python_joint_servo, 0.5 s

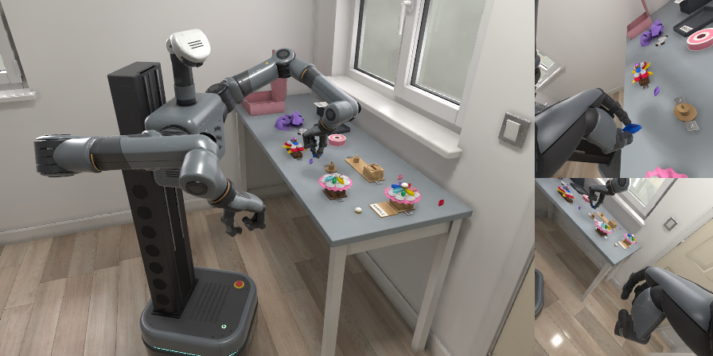R joints 89 147 -81 135 136 -64 -40, 343 -405 203, -1 0 -100, 74 67 -1, 8, tips 17 29 108, 25 63 109, 6 44 75, -13 40 67. L joints 106 63 -110 93 -64 107 4, 456 214 124, 0 -1 -100, 79 -61 0, 2, tips 16 -34 123, 25 -59 125, 6 -45 63, -14 -43 57. Torso joints 530. Base. Camera 546 -1099 757, -18 85 -49, 98 20 -1
right.servo_j([1.556, 2.558, -1.420, 2.355, 2.371, -1.116, -0.695])
right.gripper.move(0.008)
right.move_thumb(0.017, 0.029, 0.108)
right.move_index(0.025, 0.063, 0.109)
right.move_middle(0.006, 0.044, 0.075)
right.move_ring(-0.013, 0.040, 0.067)
left.servo_j([1.849, 1.095, -1.911, 1.618, -1.112, 1.860, 0.063])
left.gripper.move(0.002)
left.move_thumb(0.016, -0.034, 0.123)
left.move_index(0.025, -0.059, 0.125)
left.move_middle(0.006, -0.045, 0.063)
left.move_ring(-0.014, -0.043, 0.057)
torso.move(0.530)
base.move(0.000, 0.000, 0.000)

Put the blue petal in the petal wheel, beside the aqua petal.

right.servo_j([1.555, 2.557, -1.421, 2.356, 2.370, -1.114, -0.695])
right.move_index(0.026, 0.063, 0.109)
right.move_ring(-0.013, 0.040, 0.066)
left.servo_j([1.954, 0.923, -1.934, 1.638, -1.335, 1.779, -0.408])
left.gripper.move(0.000)
left.move_thumb(0.018, -0.042, 0.121)
left.move_index(0.024, -0.051, 0.122)
left.move_ring(-0.013, -0.043, 0.056)
